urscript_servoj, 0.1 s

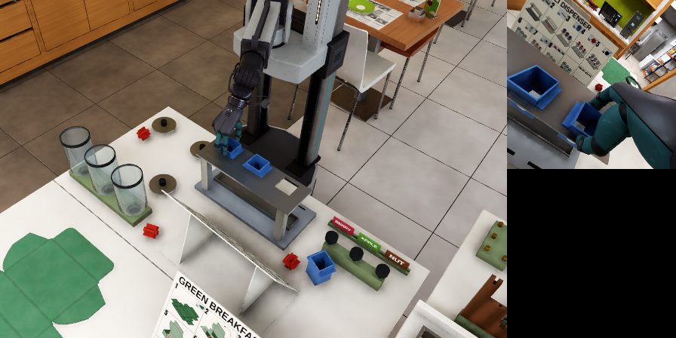R joints -30 93 20 -16 -59 34, 593 280 980, 0 7 -100, 100 3 0, 55, tips 16 13 122, 23 83 123, 7 82 123, -8 28 64, -17 31 56. Torso joints 654. Base. Camera 1446 1004 2067, -55 -40 -73, -64 77 6
servoj([-0.5174, 1.6191, 0.020, -0.2774, -1.0281, 0.5853])
rq_move(105)
set_thumb([0.016, 0.013, 0.122])
set_index([0.023, 0.083, 0.123])
set_middle([0.007, 0.082, 0.123])
set_ring([-0.008, 0.028, 0.064])
set_little([-0.017, 0.031, 0.056])
set_torso([0.654])
set_base([0.000, 0.000, 0.0000])

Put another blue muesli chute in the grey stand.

servoj([-0.5178, 1.6219, 0.021, -0.2768, -1.0309, 0.5852])
rq_move(95)
set_thumb([0.016, 0.010, 0.122])
set_index([0.023, 0.086, 0.123])
set_middle([0.007, 0.085, 0.123])
set_ring([-0.008, 0.028, 0.065])
set_base([0.000, 0.000, 0.0001])
